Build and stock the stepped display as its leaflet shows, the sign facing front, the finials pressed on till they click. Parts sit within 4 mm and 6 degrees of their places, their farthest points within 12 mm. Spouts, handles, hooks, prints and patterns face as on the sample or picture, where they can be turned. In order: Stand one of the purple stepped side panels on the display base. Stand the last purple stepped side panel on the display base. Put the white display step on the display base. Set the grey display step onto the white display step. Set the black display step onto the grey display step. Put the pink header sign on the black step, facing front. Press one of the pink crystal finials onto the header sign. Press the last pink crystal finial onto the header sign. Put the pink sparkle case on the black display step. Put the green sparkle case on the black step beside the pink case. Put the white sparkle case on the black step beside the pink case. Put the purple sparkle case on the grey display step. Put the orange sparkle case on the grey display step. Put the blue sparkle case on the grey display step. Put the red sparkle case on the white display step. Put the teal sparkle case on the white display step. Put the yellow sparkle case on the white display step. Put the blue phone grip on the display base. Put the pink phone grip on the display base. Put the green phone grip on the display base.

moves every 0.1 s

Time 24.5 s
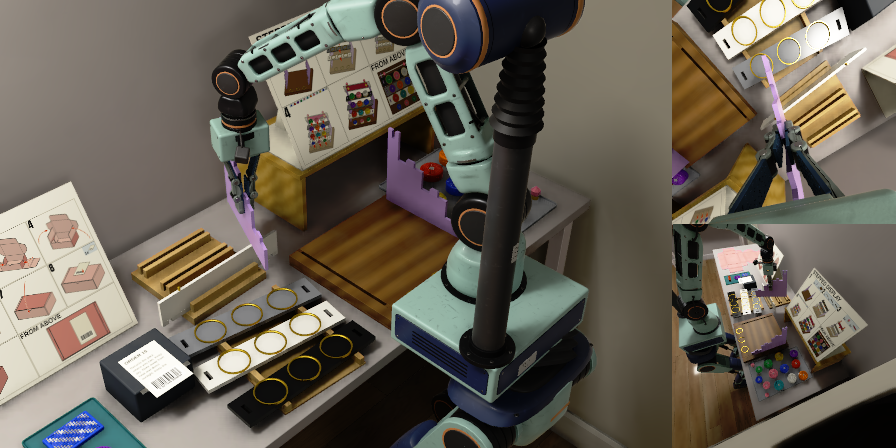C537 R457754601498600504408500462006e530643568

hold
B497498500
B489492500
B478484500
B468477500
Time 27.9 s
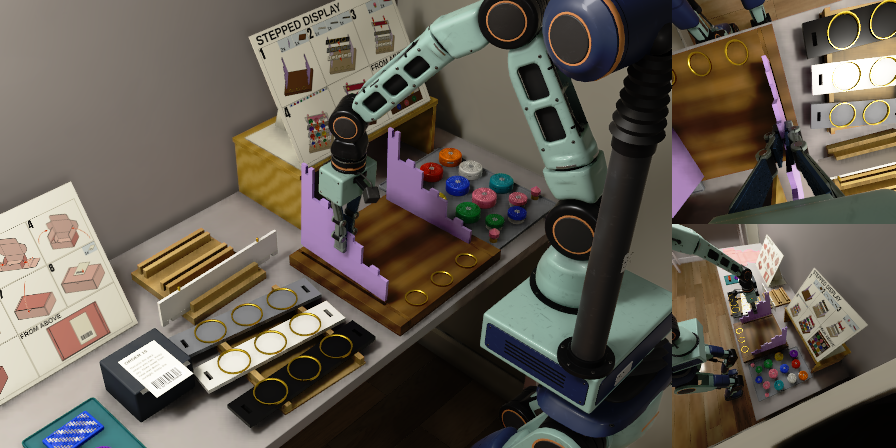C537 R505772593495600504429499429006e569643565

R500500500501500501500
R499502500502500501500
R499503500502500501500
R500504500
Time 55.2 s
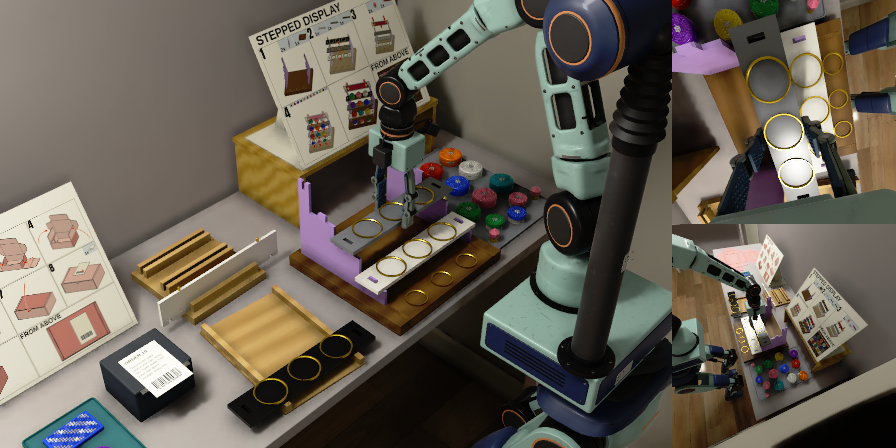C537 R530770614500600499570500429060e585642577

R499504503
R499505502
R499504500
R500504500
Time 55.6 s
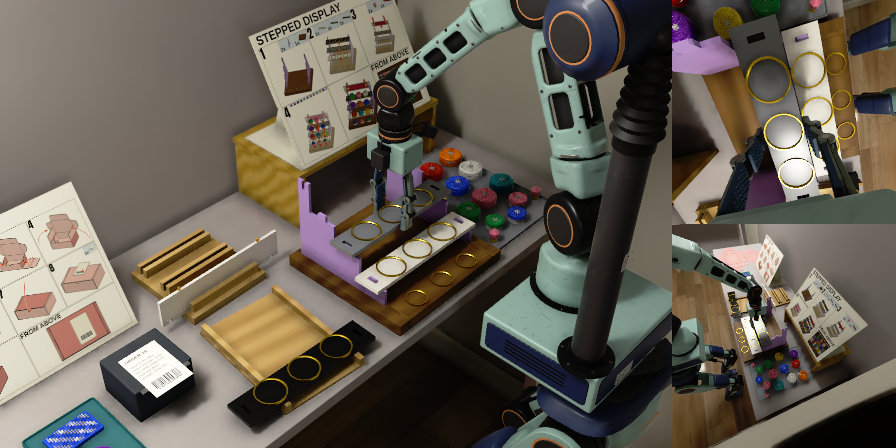C537 R530772614500600499570499429060e584643579

R500505500
R500505500
R500505500
R500504500
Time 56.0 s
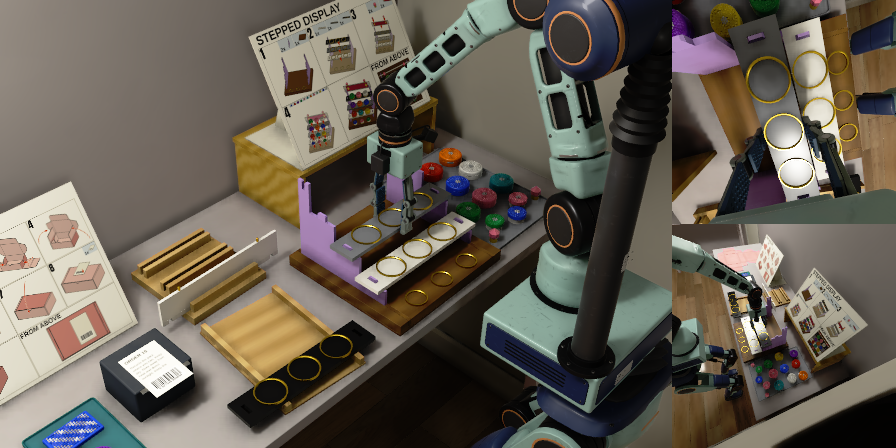C537 R530774614500600499570499429060e583644580

R500504500
R500500500
hold
hold
hold
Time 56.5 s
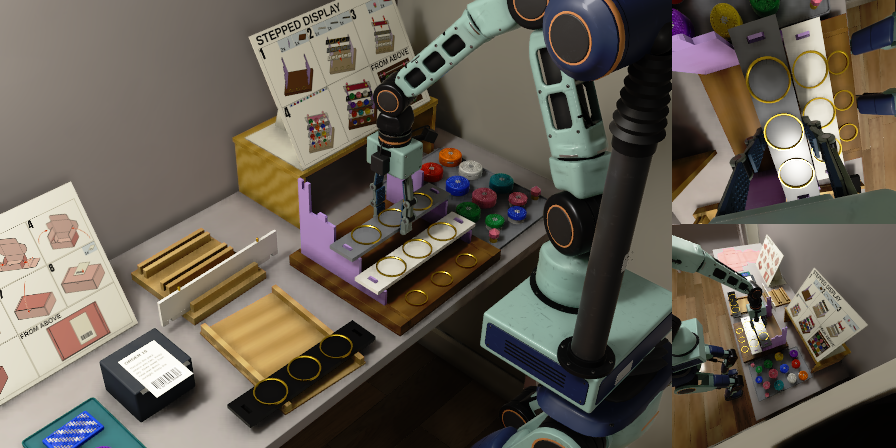C537 R530774614500600499570499429060e583644581

hold
hold
R500500500500500500510
hold
hold
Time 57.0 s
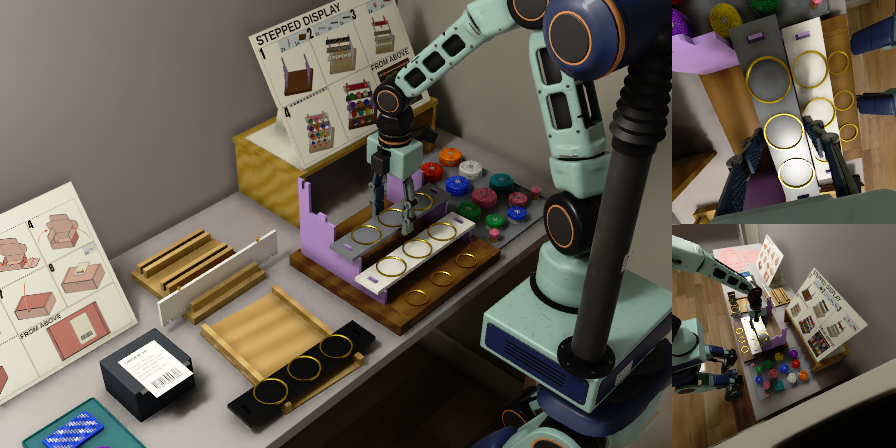C537 R530774614500600499570499429071e583644580

hold
hold
hold
R500492500
R500484499
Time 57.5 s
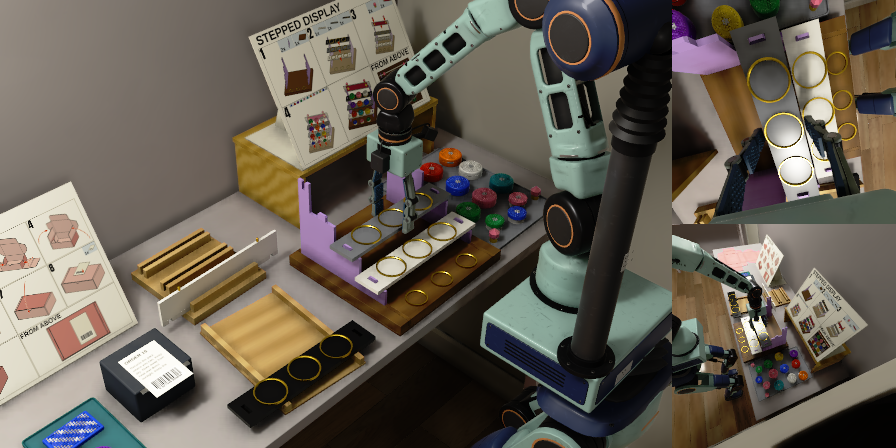C537 R530773614500600499570499429070e584643580

R499480496
R496480492
R491486483
R485491471
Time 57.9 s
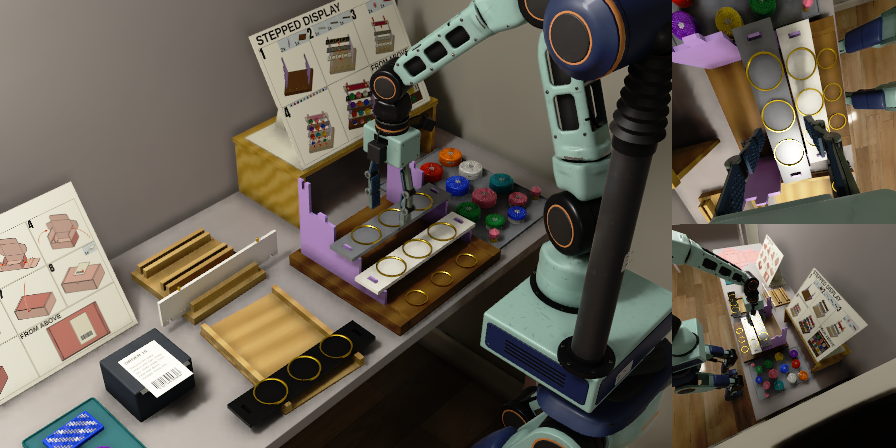C537 R527765609500600499570499429070e586640574

R481494461500500500500
R478494456500501500500
R478496455
R477498454
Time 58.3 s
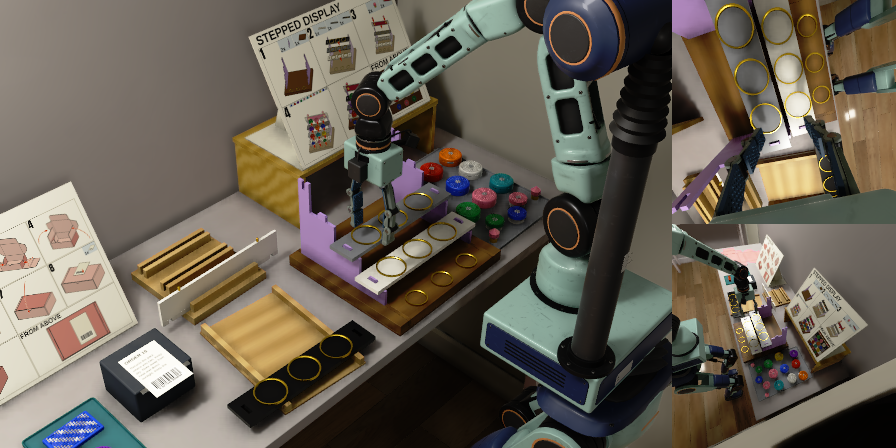C537 R517763590500600500569500428070e583639567

R477500453
R477502455
R476505454
R477508454500501500500
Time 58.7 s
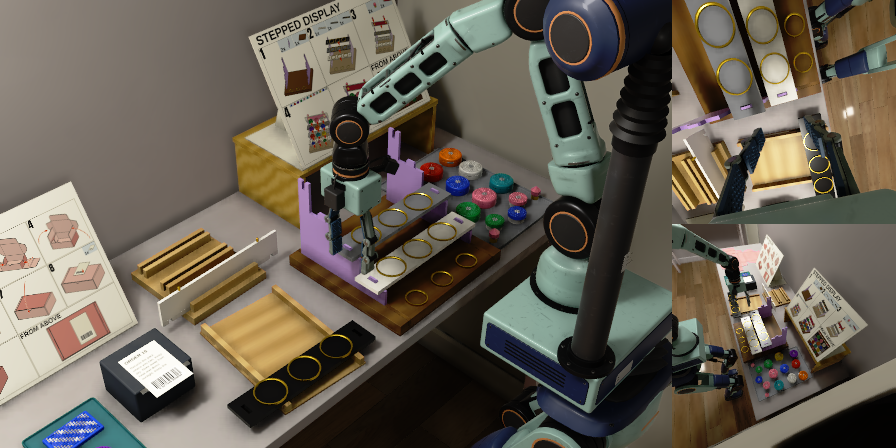C537 R506764570501600500569499428070e576640564

R477510454
R477512455
R478515456
R478517457499501501500
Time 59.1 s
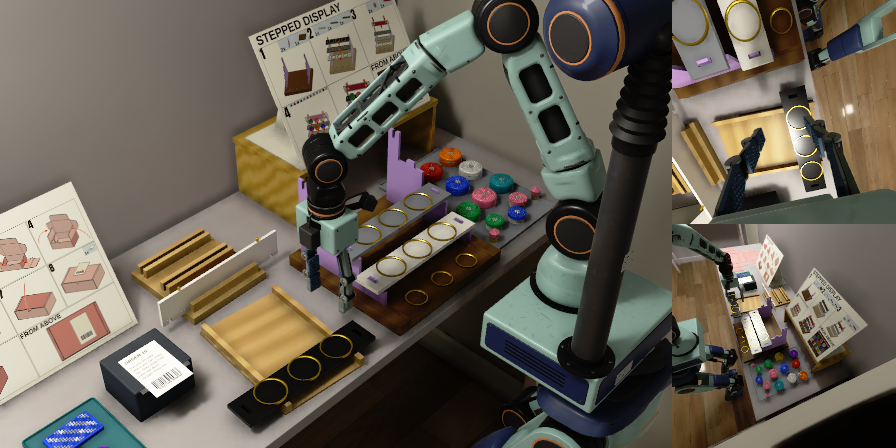C537 R496770550501600500568499427070e565644562

R479518457
R480519459500500501500
R482520464
R486519473
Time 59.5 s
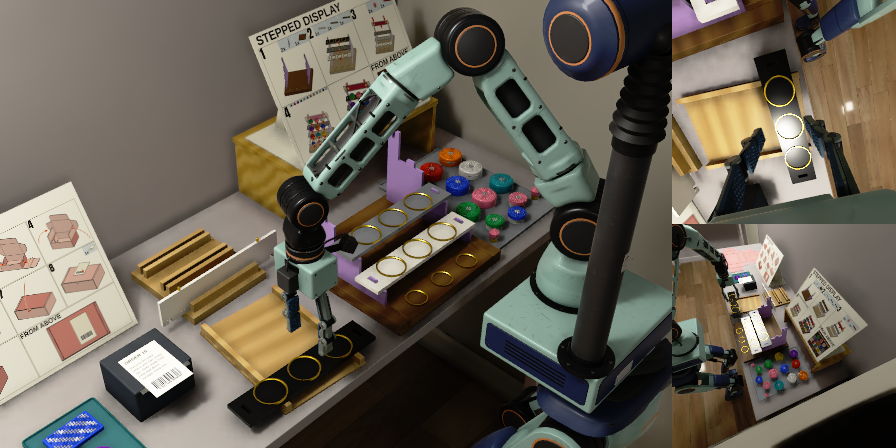C537 R487778533500600500568500427070e551651557

R492517484
R497515493
R499509499
hold
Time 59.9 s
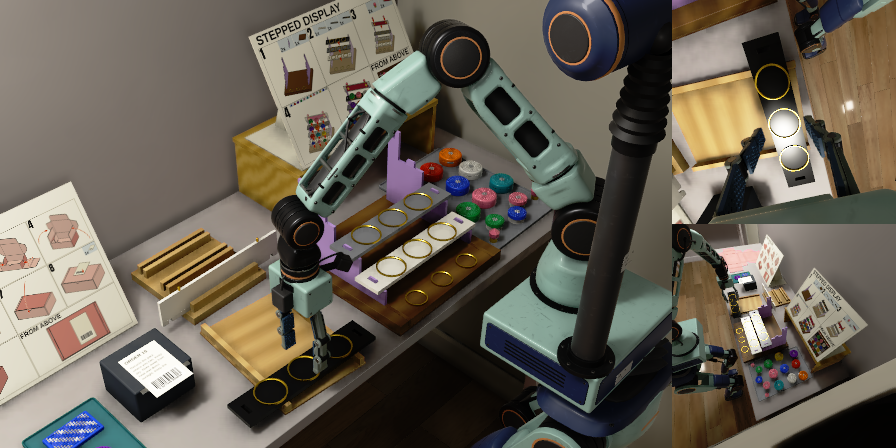C537 R485784530500600500568500427070e546655555

hold
hold
hold
R500507499
R499514498
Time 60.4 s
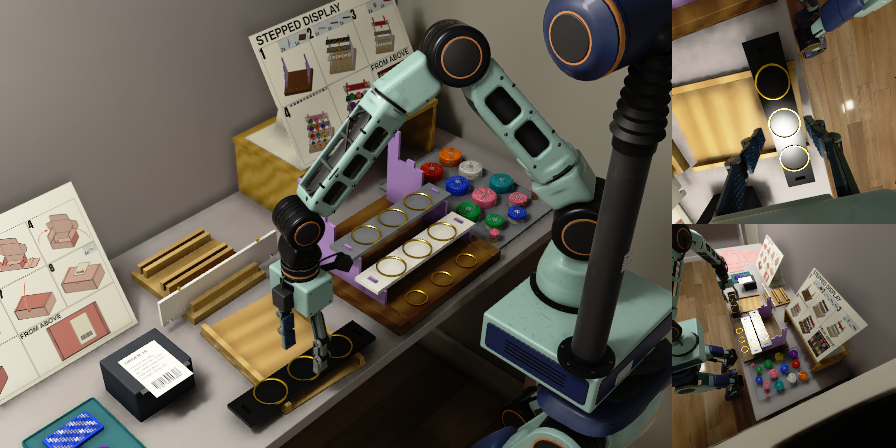C537 R486784530500600500568500427070e545655555

R499520498
R499521500
R500517501
R500512500
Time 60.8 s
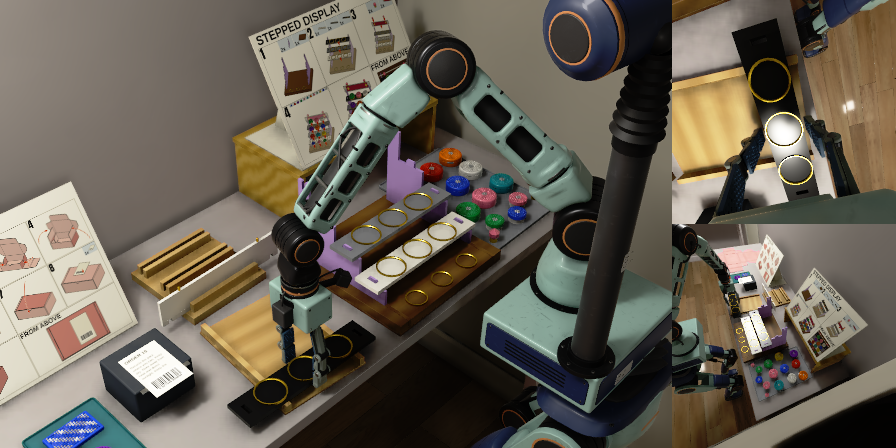C537 R485793530500600499568500427070e541659555

R500506500
R500502500
hold
R500500500500500500480
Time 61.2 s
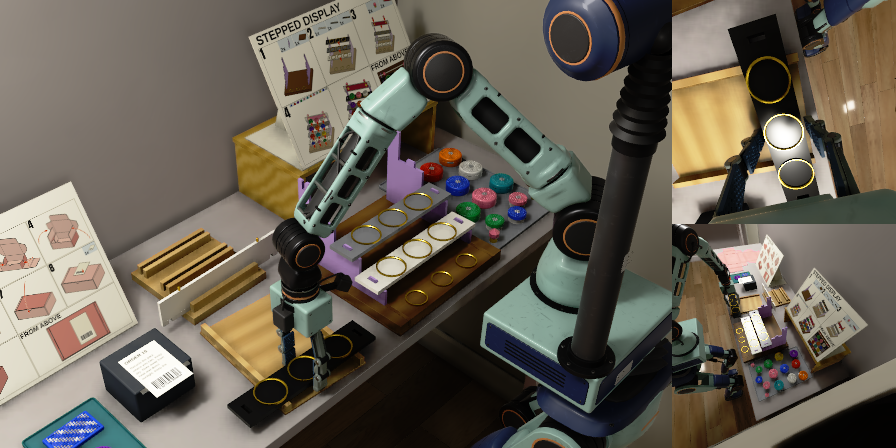C537 R485794530500600500568500427070e540660555

R500500500
hold
hold
hold
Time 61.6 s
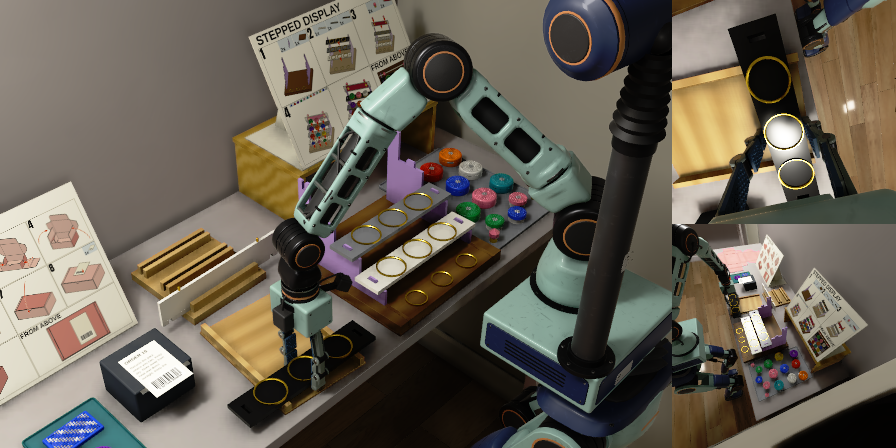C537 R485794530500600499568500427060e540660555

hold
hold
hold
R500492500
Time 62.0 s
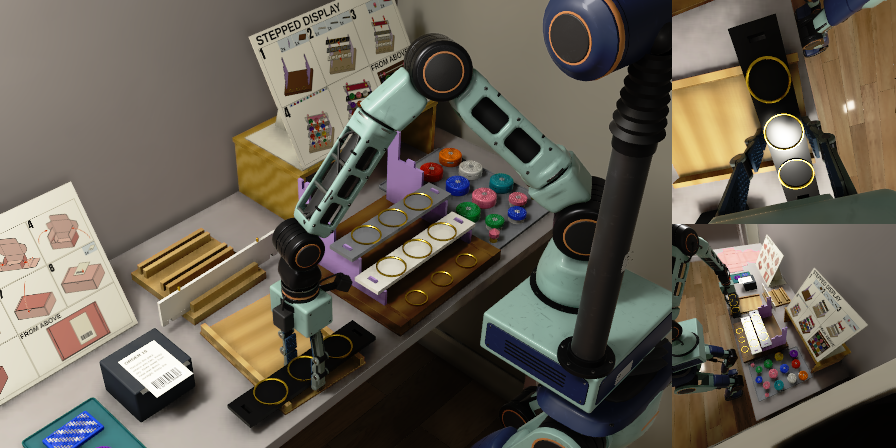C537 R485794530500600500568500427060e540660555

R500483500
R501474503
R503469508
R506467519
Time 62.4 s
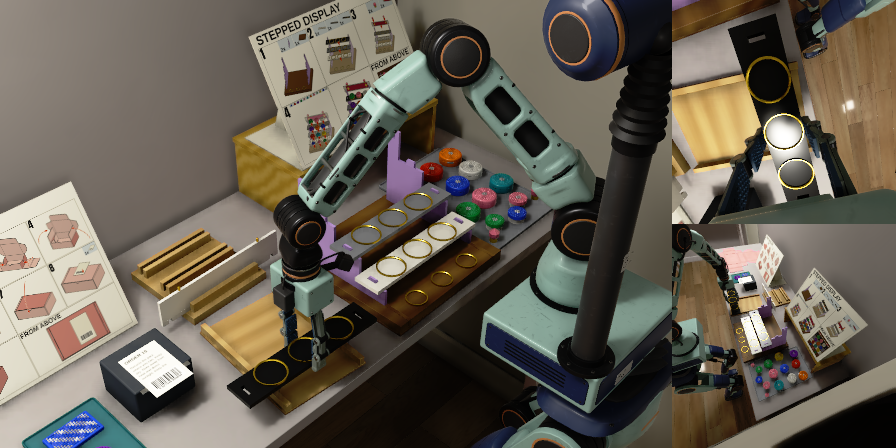C537 R486782532499600500568500427060e546655556

R510468529
R513471537
R514475541
R514476543
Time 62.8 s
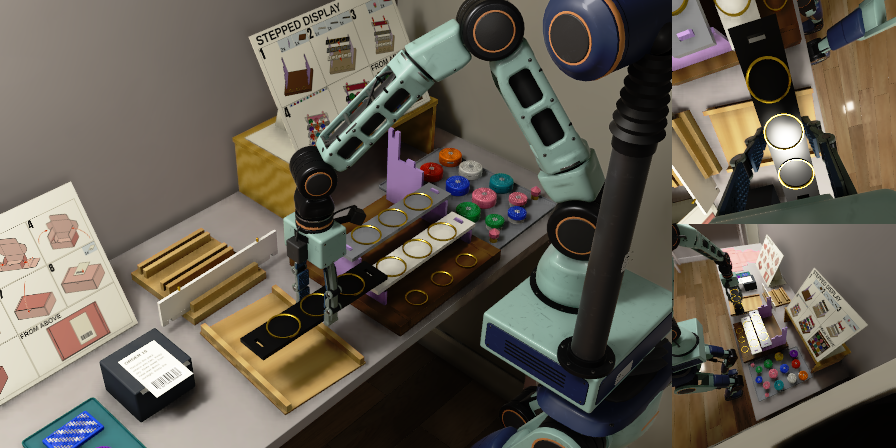C537 R492770549499600499568500427060e559647561

R514477543
R515479542500499499500
R515480543
R515483544
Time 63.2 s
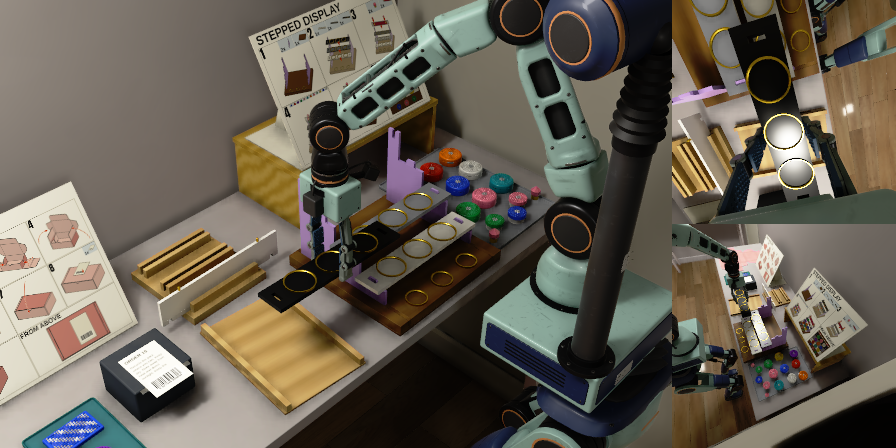C537 R499761568500600499569499428060e571642565

R515484546
R515486547
R515488547501499500500
R516491547
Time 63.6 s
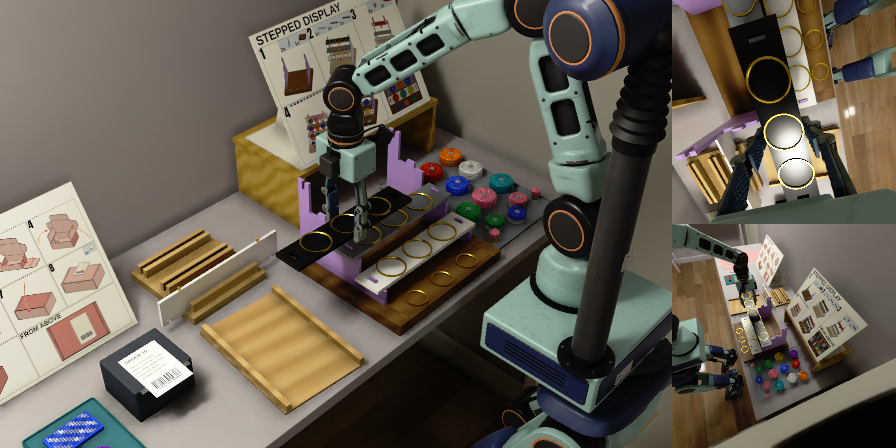C537 R506755588500600499570500428060e578640567

R516493547
R516495548500500500500
R516497548
R516498546
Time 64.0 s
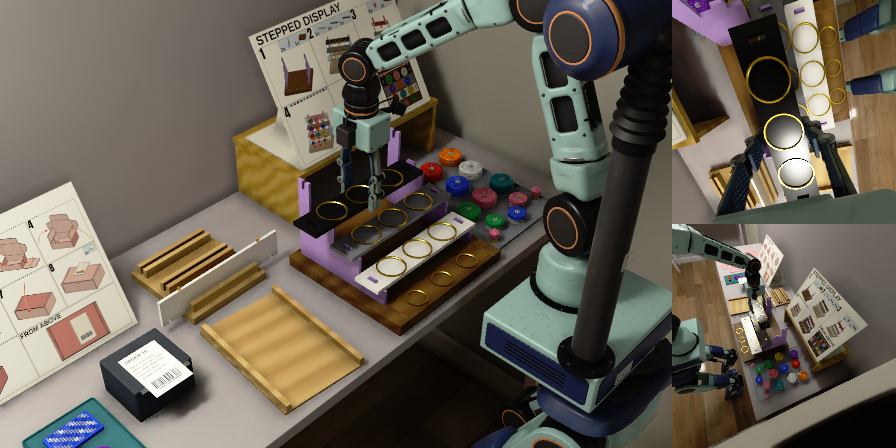C537 R514753609500600499570499428060e582641572

R515499544501499500500
R512502537e504506518
R509506527
R505510516
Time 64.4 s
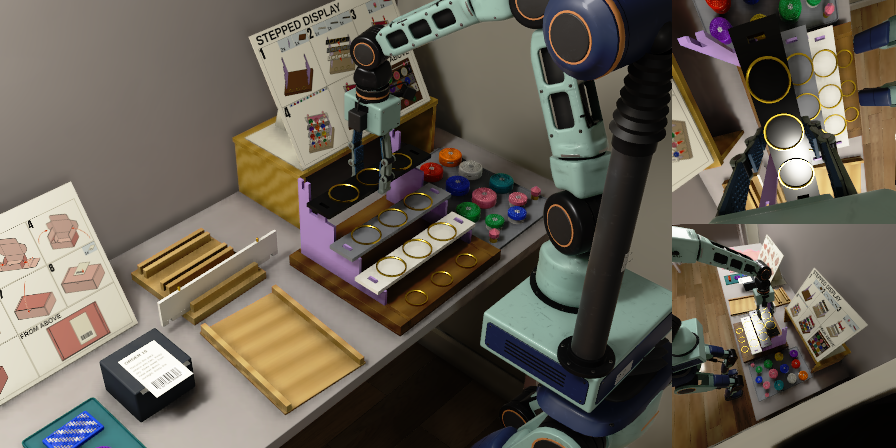C537 R519755622500600499570500429060e583643579

R502512506
R501508502
hold
hold
hold
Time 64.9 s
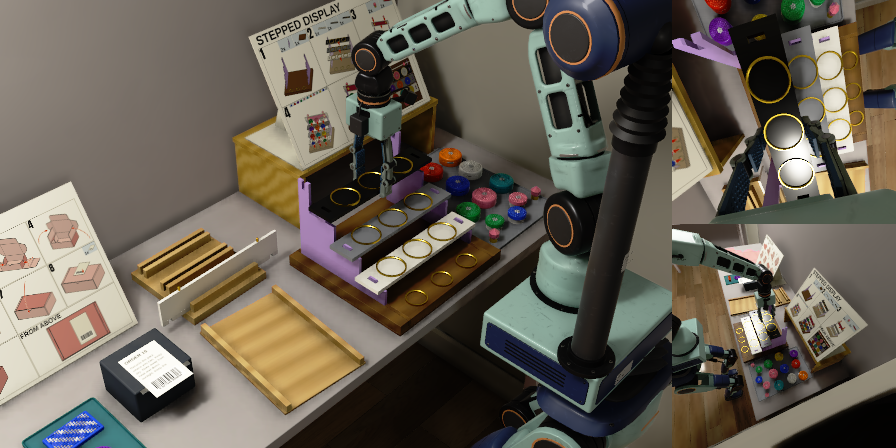C537 R520758624500600500570500429060e583644581

R499500500
R498501502
R497502504
R497502504
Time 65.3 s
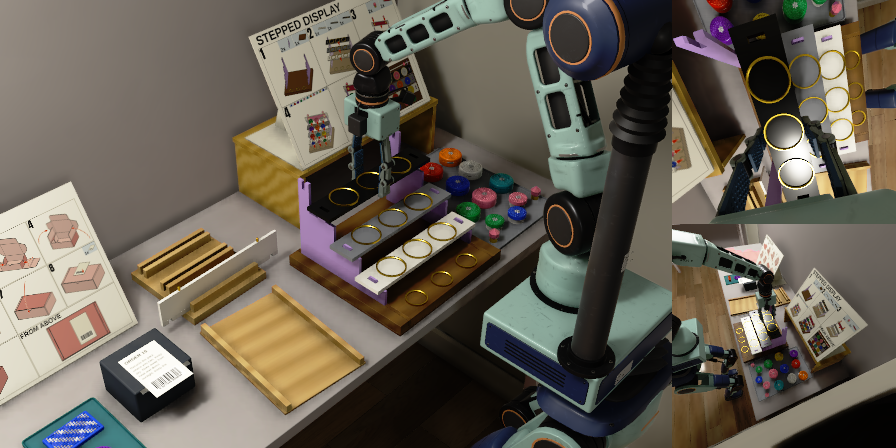C537 R519759625500600500570500429060e582645582

R497503503
R497504503
R498504502
R500504501
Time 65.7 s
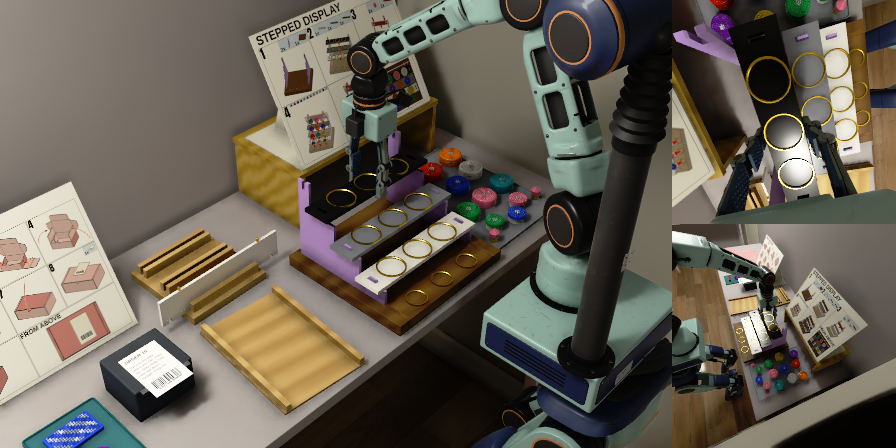C537 R518761626500600500570500429060e581646584

R501505500
R501505500
R500505500
R500504500
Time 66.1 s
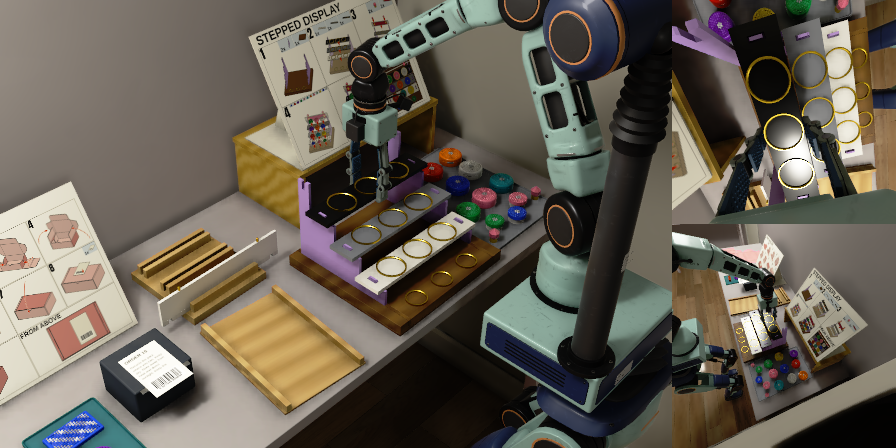C537 R518763626500600500570500429060e580647585

R500504500
R500504500
R500503500
R500503500
R500500500
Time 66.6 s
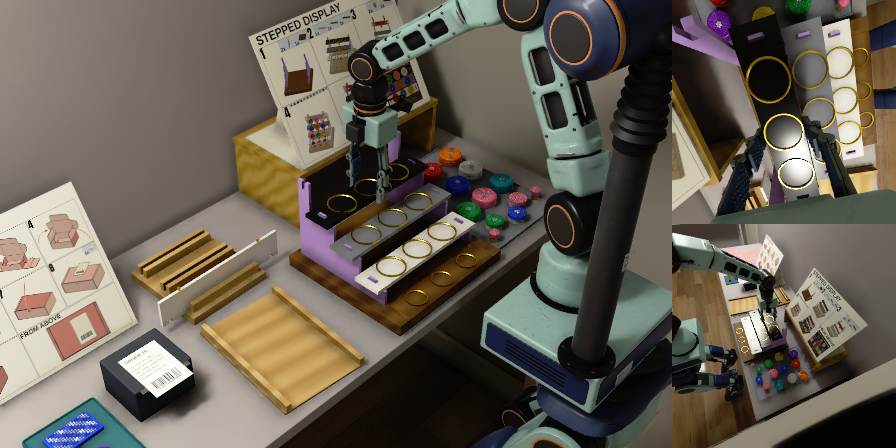C537 R518764626500600500570500429060e580647585

hold
hold
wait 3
R500500500500500500510
hold
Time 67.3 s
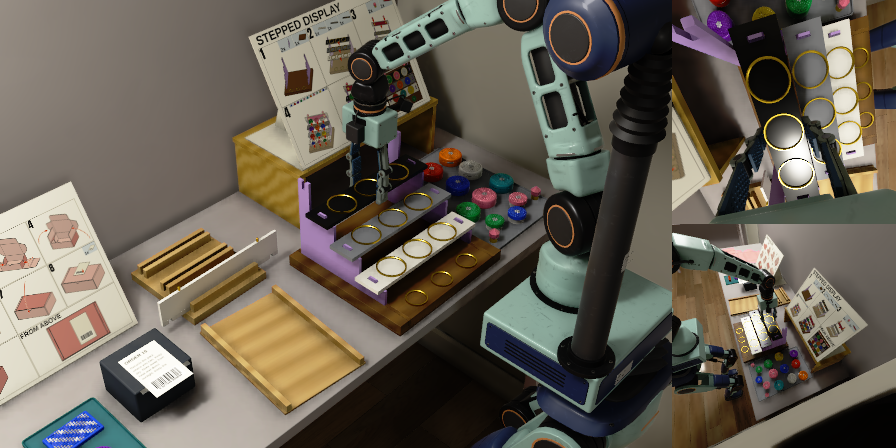C537 R518764626500600500570500429060e580647585

hold
hold
hold
hold
R500492500
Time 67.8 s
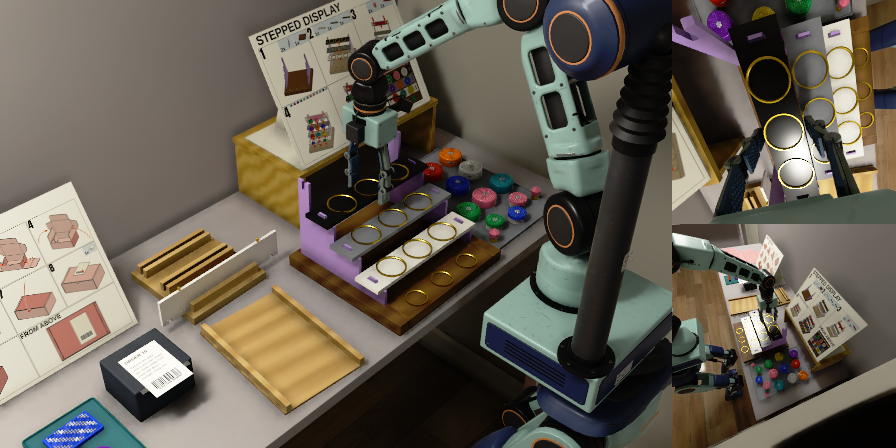C537 R518764626500600500570500429070e580647585

R500483500500500499475
R499475500
R497471499500500500500
R491465495
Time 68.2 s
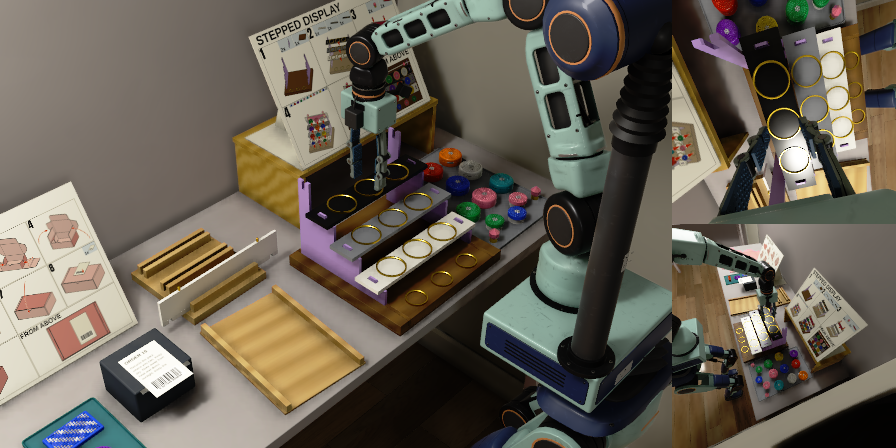C537 R517754626500600500570500429046e582645582

R483462491
R471469485
R462480480
R455489476500499500500
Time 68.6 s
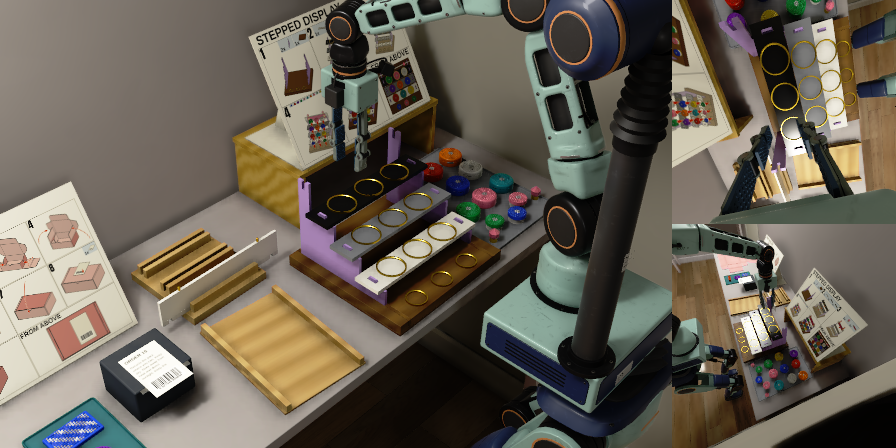C537 R506740620500600500570500429045e579644579

R453495475
R453501475500499500500
R454504475
R454507475
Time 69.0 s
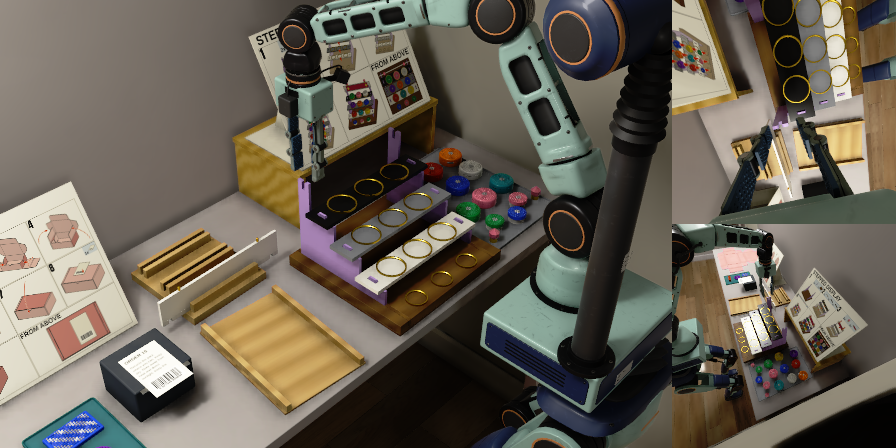C537 R485740610501600500571499430045e565651581

R454510475500499501500
R455514477
R456517477
R457519477
